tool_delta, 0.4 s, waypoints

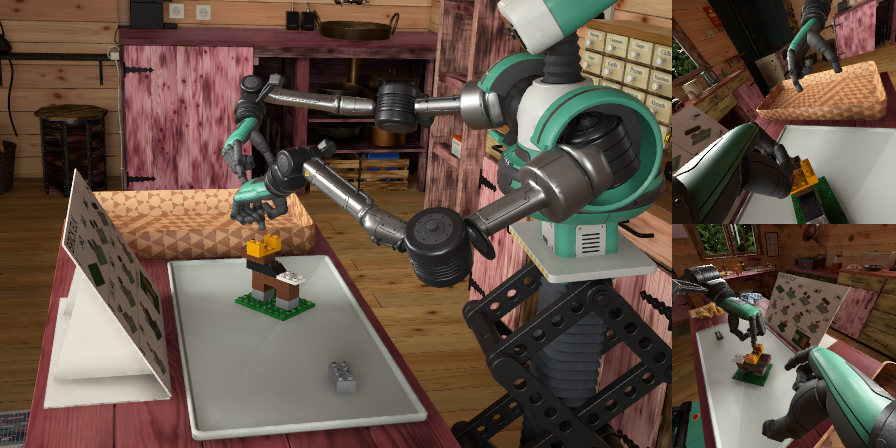R -138 499 1798, 48 79 -39, -65 2 -76, 54, tips 15 0 124, 15 94 125, 6 43 74, -10 40 66, -22 39 59. L -116 547 1608, 2 96 29, 79 17 -59, 0, tips 31 -55 85, 17 -52 126, 6 -44 81, -11 -41 80, -25 -41 78. Base. Camera 711, 1 32 95, 100 -4 0

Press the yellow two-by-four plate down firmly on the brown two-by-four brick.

R500500500500500500499t500500500i500500500m500500500r500500500l500500499 L499500502499500500500t490510495i500503499m500501493r500502487l503502483 B500500500
